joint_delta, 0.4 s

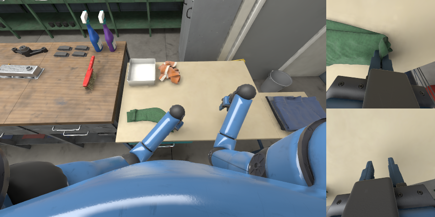R joints 29 8 111 3 -110 -16, 454 -405 901, 17 -3 -98, -19 -98 0, 35. L joints -46 11 91 -3 -103 0, 382 -83 815, 3 3 -100, -71 -70 -4, 8. Torso joints 688. Base. Camera 95 -4 1596, 48 -3 -88, -6 -100 0

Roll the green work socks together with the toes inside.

R499501499500500500500 L506500494501504495501 B500500500
